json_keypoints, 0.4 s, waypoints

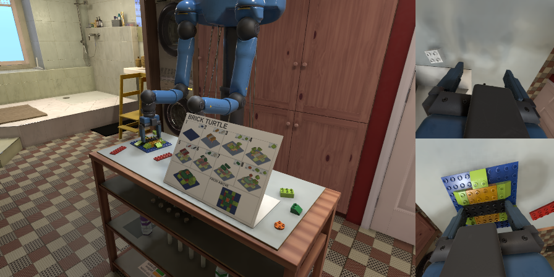R 480 -112 53, 0 0 -100, 100 -8 0, 89. L 472 217 66, 0 0 -100, -100 9 0, 94. Base. Camera 1271 968 554, -71 -60 -36, -65 76 0
{"right": {"points": [480.3, -112.1, 172.6, 426.2, -107.4, 52.6, 534.6, -116.4, 52.7]}, "left": {"points": [471.2, 217.0, 185.6, 415.0, 222.4, 65.4, 528.3, 212.2, 65.8]}, "base": [0.0, 0.0, 0.000]}

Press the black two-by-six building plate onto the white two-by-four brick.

{"right": {"points": [479.3, -112.9, 168.3, 422.4, -107.9, 48.4, 536.1, -117.3, 48.3]}, "left": {"points": [512.1, 125.2, 187.1, 455.8, 130.5, 67.0, 569.1, 120.4, 67.3]}, "base": [0.1, 0.0, 0.000]}
